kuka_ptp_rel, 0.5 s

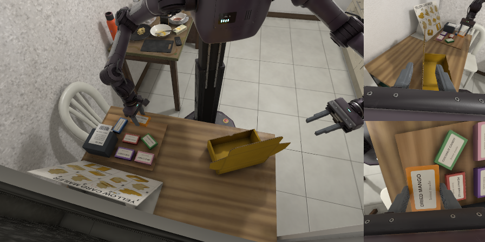R joints -51 36 38 109 -70 -30 0, 211 -454 92, 12 8 -99, 87 -48 6, 57. L joints 39 47 -31 70 -84 32 9, 526 192 301, 5 -93 -37, -100 -5 -1, 44. Torso joints 908. Base. Camera 804 -308 906, -55 6 -83, 18 98 -5

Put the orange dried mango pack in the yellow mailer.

R: PTP_REL {A1 12.03, A2 -1.84, A3 -10.75, A4 8.16, A5 -0.07, A6 -11.88, A7 28.25}
R: GRIP(44.6)
L: PTP_REL {A1 0.22, A2 -0.14, A3 -0.18, A4 -0.30, A5 -0.04, A6 -0.04, A7 -0.09}
